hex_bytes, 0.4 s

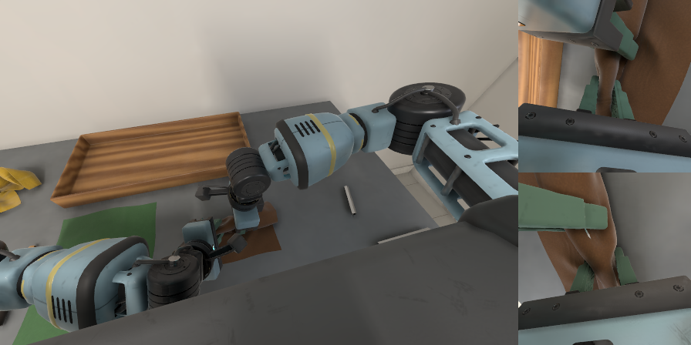R -50 483 212, -14 99 -3, -24 0 97, 30. L -103 468 193, 9 69 71, 17 70 -70, 19. Base. Head -14 52. Camera 498, 0 78 62, 100 0 0

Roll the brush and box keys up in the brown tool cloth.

8017F77FD8018017F6C297FE80680181C7FE7FFD76800800800800800
